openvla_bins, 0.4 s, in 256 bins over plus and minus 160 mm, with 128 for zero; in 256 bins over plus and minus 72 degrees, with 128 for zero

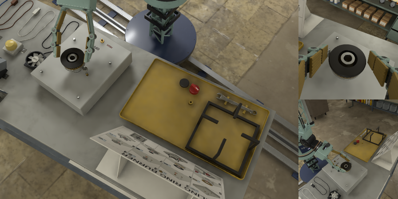R -283 -167 1047, -16 96 21, -98 -17 6, 100. Camera 1833, 2 -43 -90

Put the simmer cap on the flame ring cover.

129 122 123 128 128 128 150
